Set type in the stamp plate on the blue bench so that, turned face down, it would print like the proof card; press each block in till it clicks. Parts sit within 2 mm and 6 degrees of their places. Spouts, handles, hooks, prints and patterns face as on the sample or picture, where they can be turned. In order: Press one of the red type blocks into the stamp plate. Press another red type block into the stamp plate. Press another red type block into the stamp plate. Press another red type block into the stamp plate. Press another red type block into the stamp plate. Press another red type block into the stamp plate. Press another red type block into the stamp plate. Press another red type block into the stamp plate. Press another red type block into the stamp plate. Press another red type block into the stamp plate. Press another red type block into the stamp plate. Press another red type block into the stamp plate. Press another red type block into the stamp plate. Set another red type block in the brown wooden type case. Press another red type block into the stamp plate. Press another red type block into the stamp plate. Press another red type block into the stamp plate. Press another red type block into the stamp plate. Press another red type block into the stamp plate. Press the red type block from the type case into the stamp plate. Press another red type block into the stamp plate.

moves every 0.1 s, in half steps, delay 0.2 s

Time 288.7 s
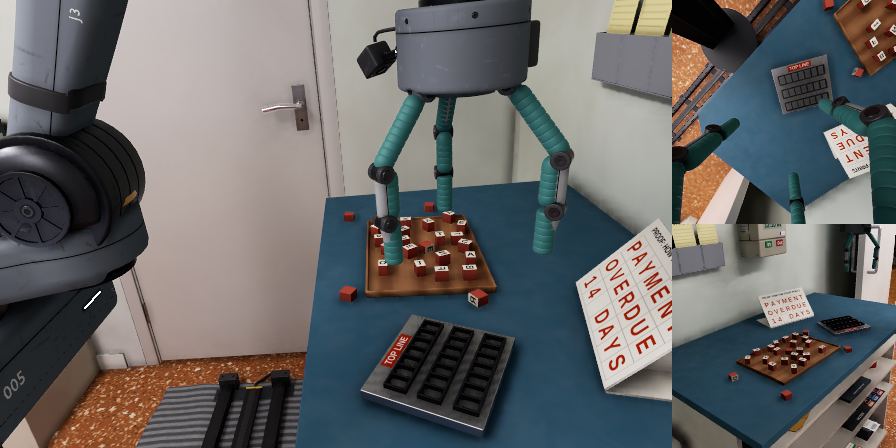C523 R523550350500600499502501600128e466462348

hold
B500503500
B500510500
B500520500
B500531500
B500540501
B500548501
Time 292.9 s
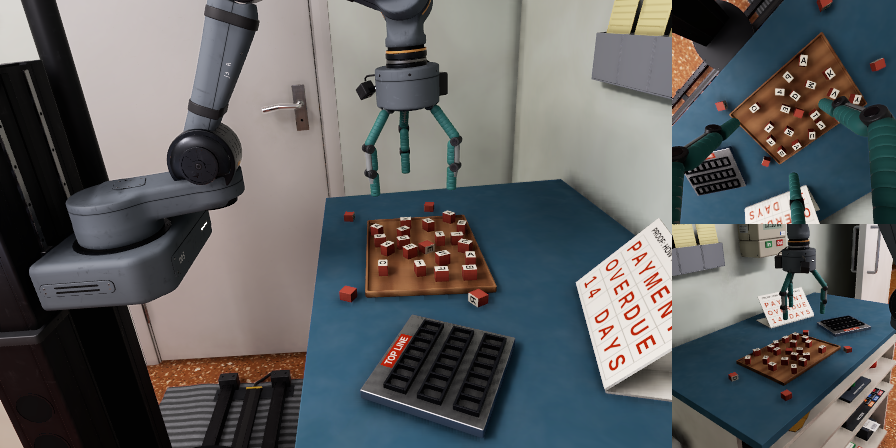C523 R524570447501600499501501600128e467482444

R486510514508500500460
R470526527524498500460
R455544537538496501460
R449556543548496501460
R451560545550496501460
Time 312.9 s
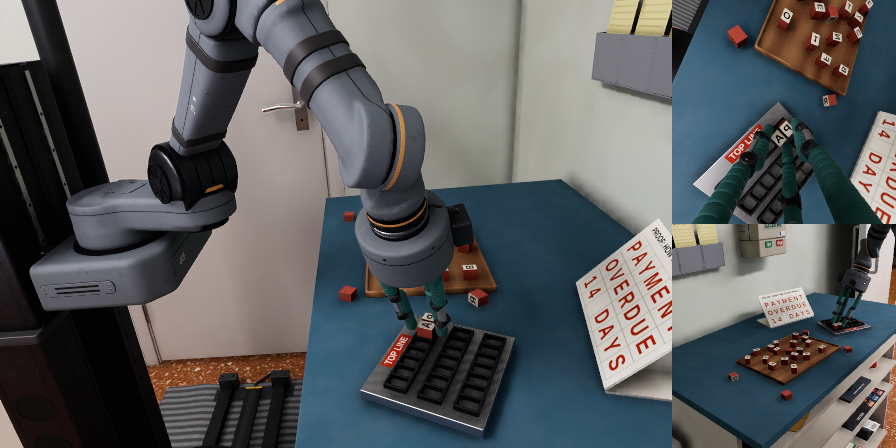C523 R521596386520591538542457580033e473492389

R506454518498502502500
R513458544496504504500
R523472576494508508500
R530488601492512512500
R534498613490514512500
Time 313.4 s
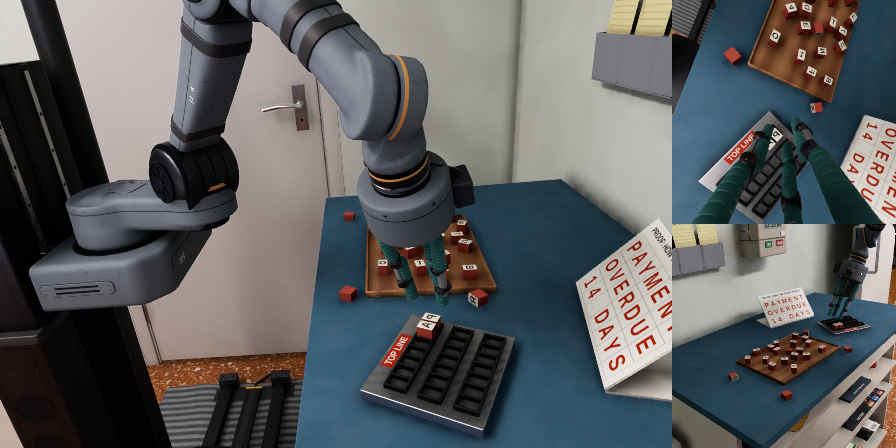C523 R523586393519592535545460580034e470488396

R536500617490514512500
R536500619490514512500
R536500619488516512500
R536502619488516512500
R536502619488516510500
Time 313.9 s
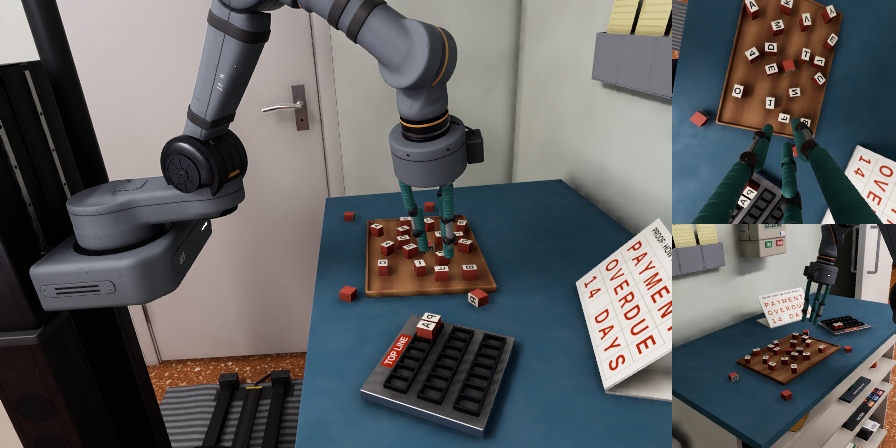C523 R532585424512596524559474576034e474486420

R534502617488516508500
R534500617488516508500
R536500617488516510500
R536502617488516508500
R536504617488516506500
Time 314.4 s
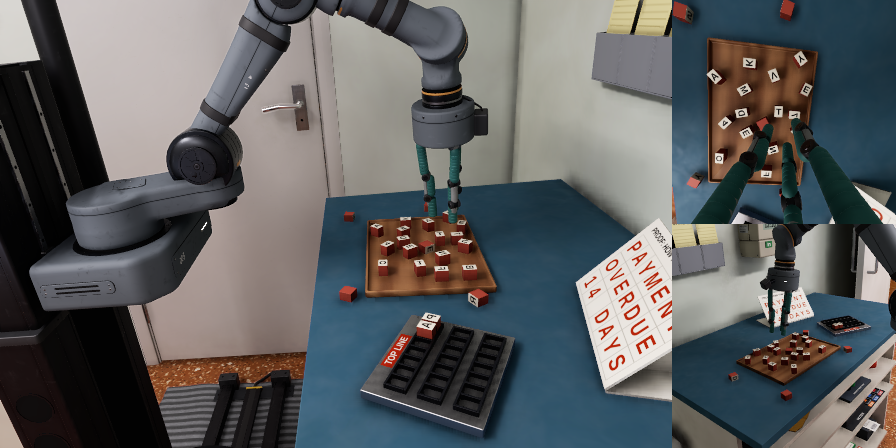C523 R542585456505599510572489569034e482490443

R532506607490512506500
R527512588494508504500
R521518558496506500500
R513522530
R506520512
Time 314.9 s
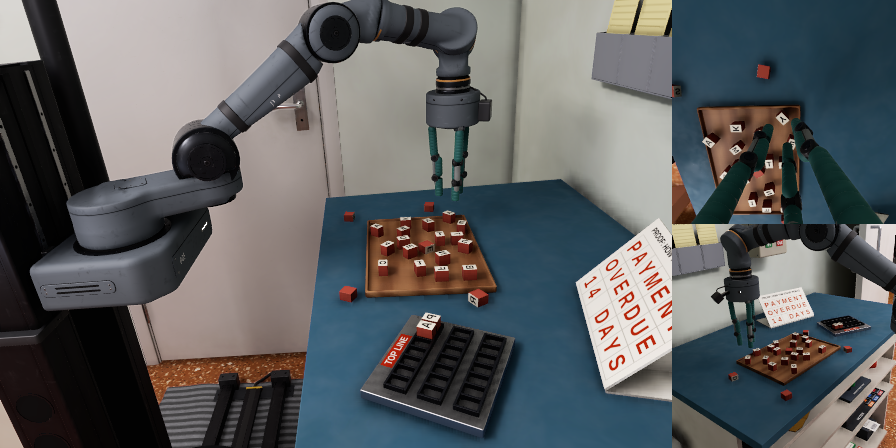C523 R550588484499600500580501561033e494507464

hold
hold
hold
hold
R502512498500498500500
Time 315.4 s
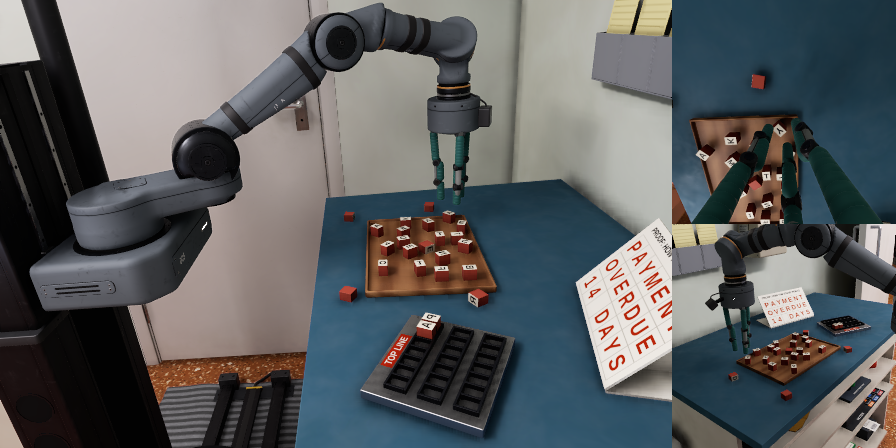C523 R551591487500600500580500560034e496511467

R502524496500496500500
R500532496
R500532500
R500526500
R502518498
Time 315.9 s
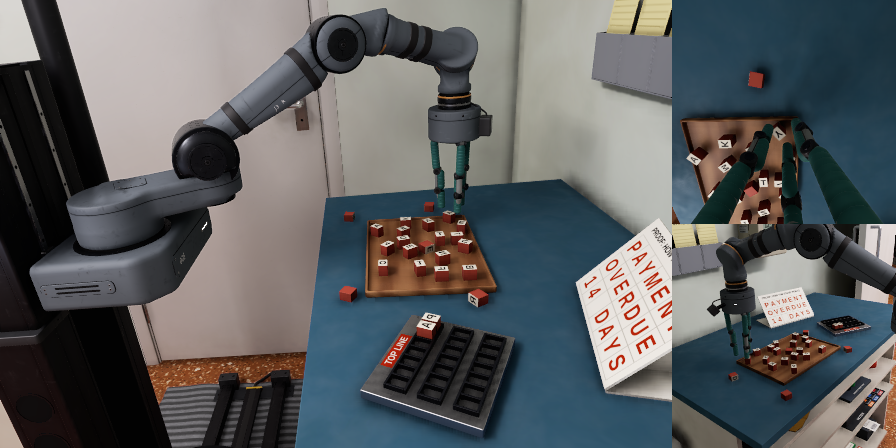C523 R551596486500600500579500562033e496511467

R500508498
hold
hold
R500502500500500500466
hold
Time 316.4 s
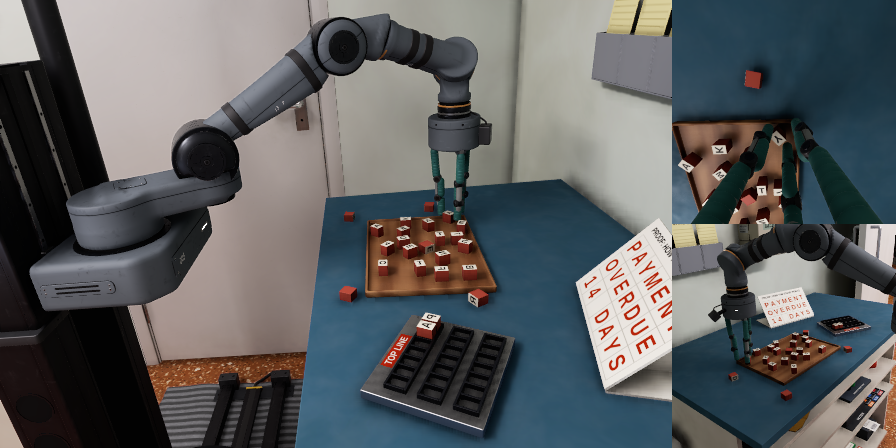C523 R551599486500600500579500561034e497512467

R500502500
hold
hold
hold
hold
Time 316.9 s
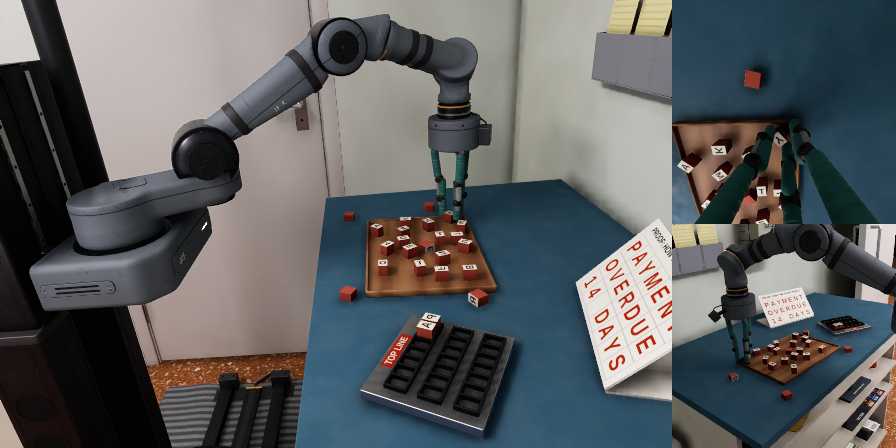C523 R551600486500600500579500561026e497513467

hold
R500484500
R500468498
R498452490500504500500
R494446476500512500500
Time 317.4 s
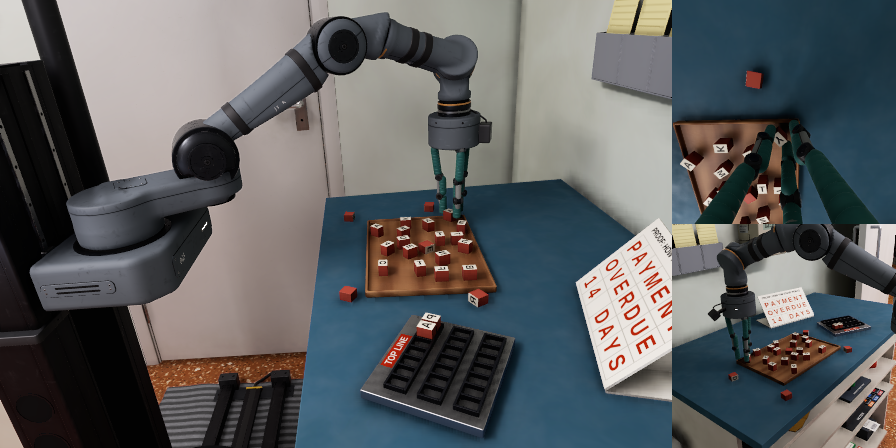C523 R551597486500600500579500561025e497512467

R487456450500530502500
R479472424500550502500
R476486406500564502500
R472494400500574502500
R472498398498578500500e471470460
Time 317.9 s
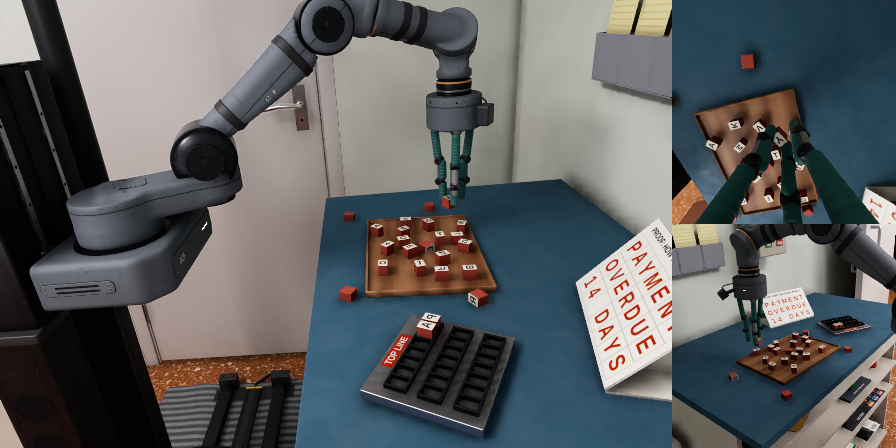C523 R548587473500600500593500536025e492503461

R470496395498576502500e471476462
R468496397498576502500
R468498395498578502500
R468498395498578502500
R468496397498576502500
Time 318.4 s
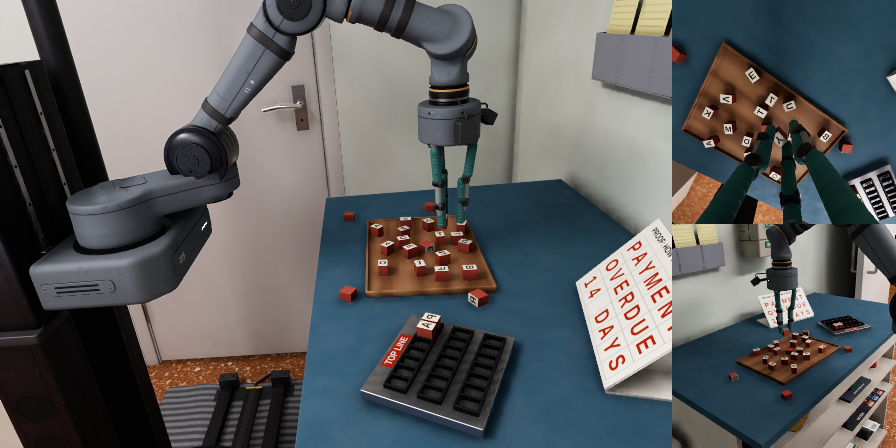C523 R540586444500600501594500465025e484495448

R468496399498576502500
R466496399500578500500
R464498399500578500500
R466498399498578502500
R466498401498576502500
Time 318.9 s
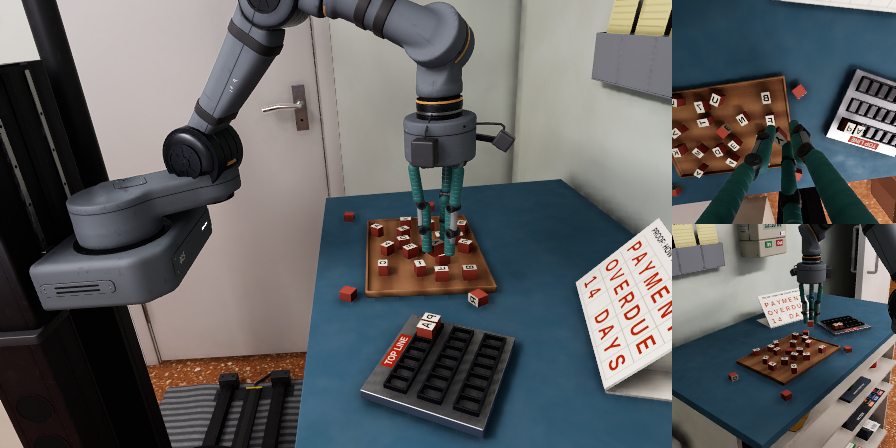C523 R531585416501600501545500411025e479491435

R466498403500576502500
R464496405500576502500
R466500407500572502500
R471514420498554500500
R477528438498534500500
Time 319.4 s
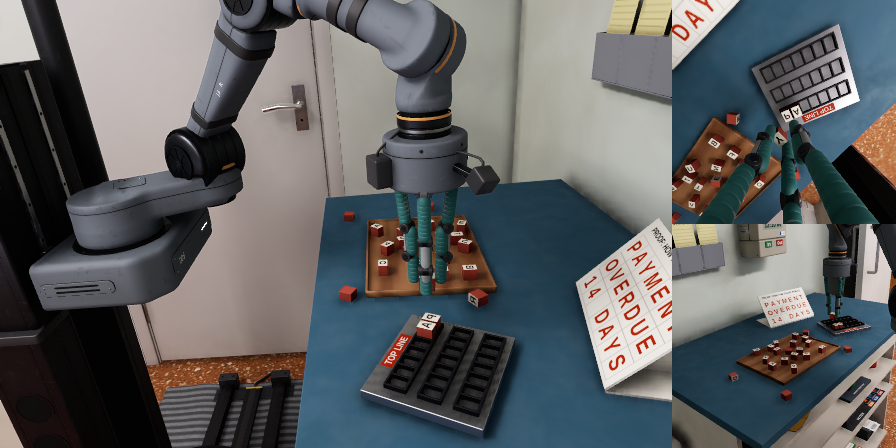C523 R521584389500600501474501404025e475491422

R487534464498518500500
R496532486
R500520498
R500506500500500500500
hold
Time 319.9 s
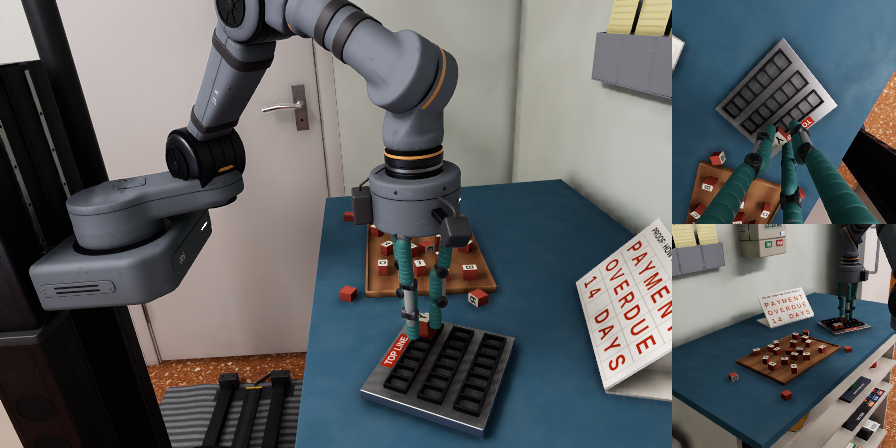C523 R517591378500600500452500412025e475495413

hold
hold
R498506502500498500500
R498512500500496500500
R498518500500496500500
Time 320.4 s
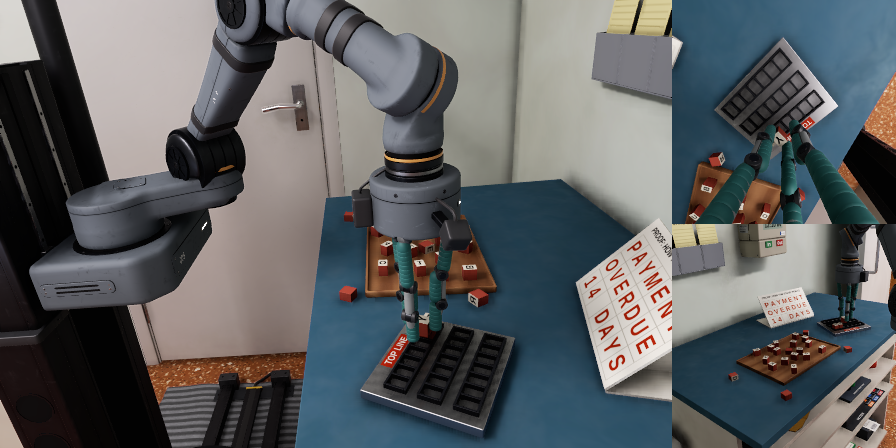C523 R517592378500600500452500412025e476495413

R500518500
R500516500
R500512500
hold
R500502500
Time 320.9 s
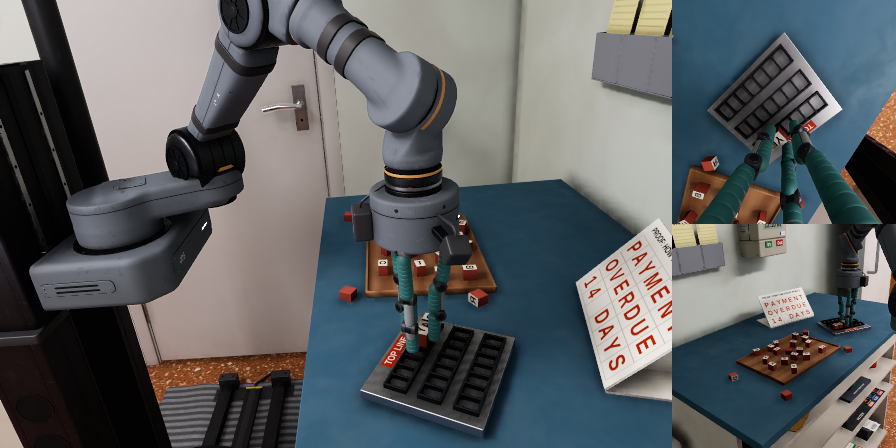C523 R517596378500600501454501411025e476496412

hold
hold
R500510500
R500520500
R500522500
R500526500
